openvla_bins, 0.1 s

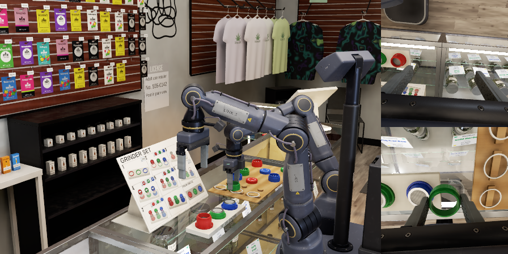R 180 240 1807, 1 97 24, 50 -21 84, 55. L 9 127 1304, 0 97 23, -55 19 -81, 110. Base. Camera 748, 0 -97 -23

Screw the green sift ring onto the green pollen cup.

117 136 109 127 93 120 105 128 128 128 128 128 128 255 128 128 128
